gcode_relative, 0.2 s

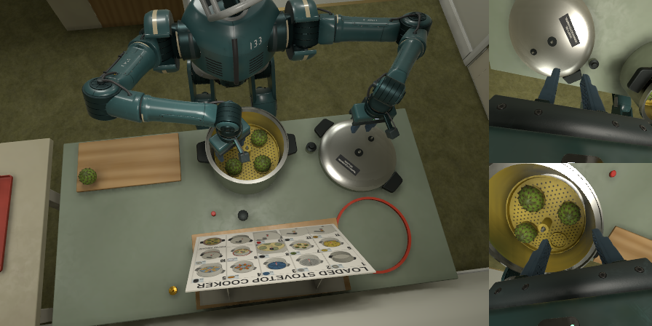R 384 -42 1014, 1 -1 -100, 56 -83 1, 68. L 361 359 1024, 0 0 -100, 1 -100 0, 34. Base. Camera 767 -54 1962, -33 5 -94, 12 99 1

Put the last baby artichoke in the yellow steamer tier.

T1 G91 G1 X-4.2 Y-58.2 Z-7.6 A0.2 B-0.1 C-10.0 S68.2
